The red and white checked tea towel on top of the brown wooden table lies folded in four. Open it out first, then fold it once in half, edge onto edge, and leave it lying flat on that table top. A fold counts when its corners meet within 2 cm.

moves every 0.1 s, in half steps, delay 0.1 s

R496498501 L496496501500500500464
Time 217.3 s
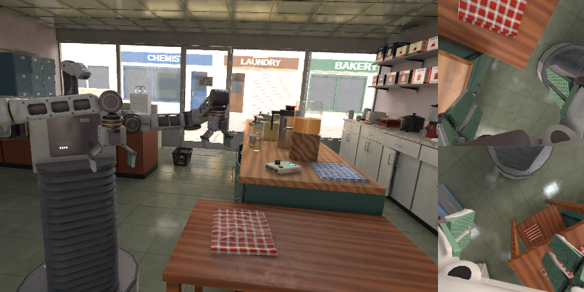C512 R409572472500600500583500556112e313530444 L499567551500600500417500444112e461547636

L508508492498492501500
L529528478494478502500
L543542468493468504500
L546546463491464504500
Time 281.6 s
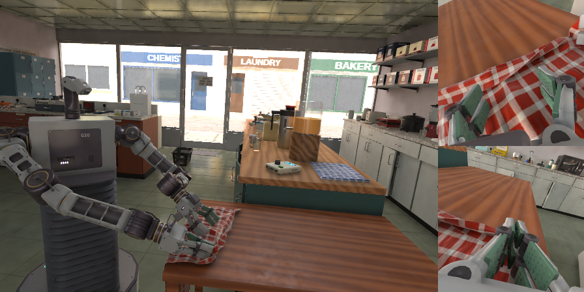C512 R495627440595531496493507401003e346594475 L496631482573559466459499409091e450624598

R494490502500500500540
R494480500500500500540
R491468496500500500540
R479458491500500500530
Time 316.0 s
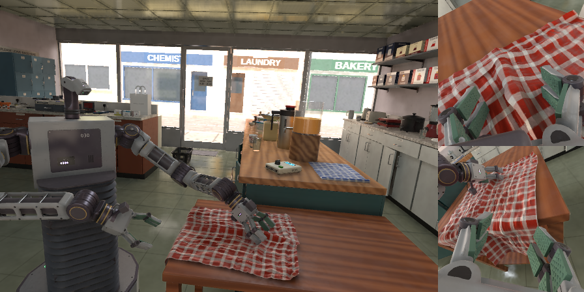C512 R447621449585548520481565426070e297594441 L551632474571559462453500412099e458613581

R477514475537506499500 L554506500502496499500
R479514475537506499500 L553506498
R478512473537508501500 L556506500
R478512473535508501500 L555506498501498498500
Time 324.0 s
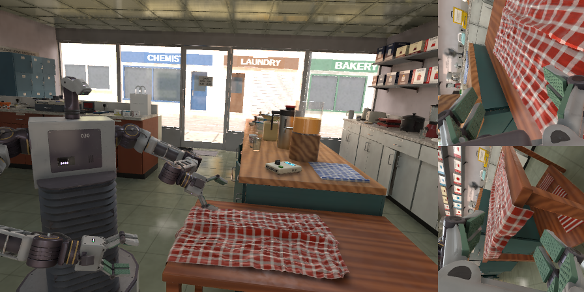C512 R436630434589527538475596490090e290611448 L503610509590542509470577444106e464601602

L477500508508498498500
L481496497506500498500e488530485
L478494493505502497500e468568480
L481500505506500498500e450592482
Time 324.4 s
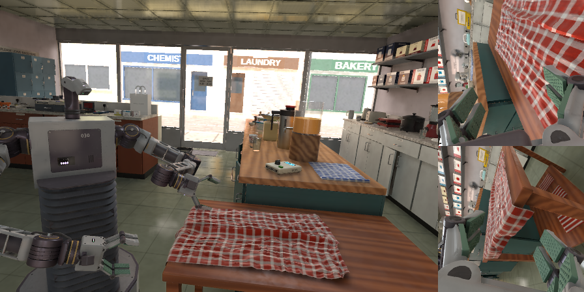C512 R436630434589527537475596490090e290611448 L498610510591539512472581449106e463603601

L486504516506498498500e447586487
L485502514505498497500e456566489
L482498509505498497500e462550487
L481498507507498496500e468538488
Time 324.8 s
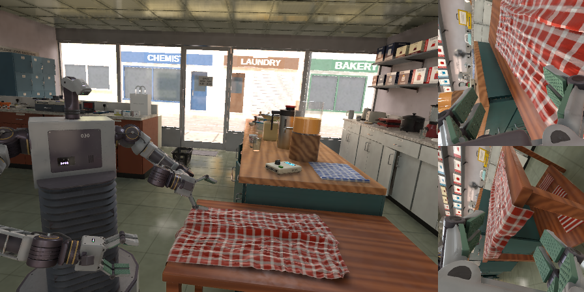C512 R436630434589527537475596490090e290611448 L495611512592537513473584452106e454620599

L483500506e475528490
L481500507505500497500e480526493
L464502514511500495500e458544490
L442504522519500493500e429566488
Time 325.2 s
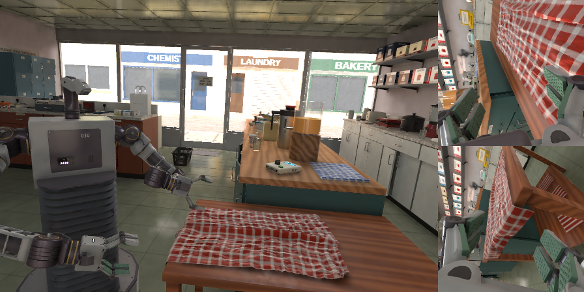C512 R436630434589527538475596490090e290611448 L491612513593535515475586456105e448627598

L425506528524498490500e415570491
L413508531527498487500e413564500
L405510533531500486500e413554508
L401514534534500487500e411548517
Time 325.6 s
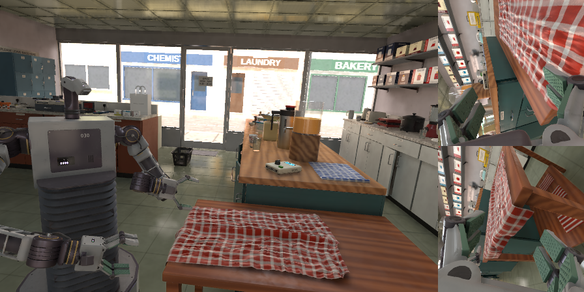C512 R436630434589527538475596490090e290611448 L475614519595525521481594473106e432640597

R503500503499502498500 L407524533532498488500e407542524
R518514514502504493500 L427548528526498489500e398536535
R533530524504506491500 L448574522520498491500e387530542
R541538529503506489500 L471592516515500494500e385524541
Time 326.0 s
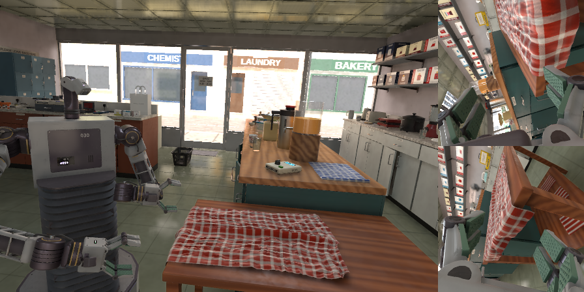C512 R439633435590524536478597491090e291613449 L458622526596512525489599493106e412649604

R540536527503506487500 L490594511509500496500e392514530
R541538529505506486500 L503582510e420506519
R538534525505508488500 L508564506502500499500e447502510
R521520517 L505534505e474502503
